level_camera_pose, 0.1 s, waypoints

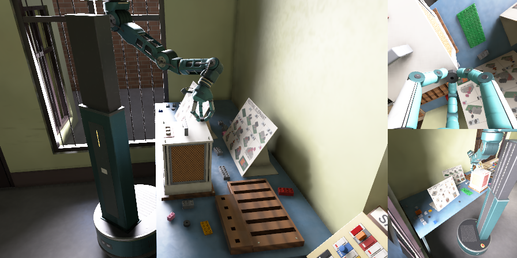R 36 509 1143, 0 100 0, 79 0 62, 22, tips 0 -20 151, 16 9 151, -17 10 151. Base. Camera 1565, 0 44 90, 100 1 0
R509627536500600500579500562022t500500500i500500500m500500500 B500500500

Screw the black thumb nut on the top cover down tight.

R509627536500600500588500547008t500510495i488493494m513492493
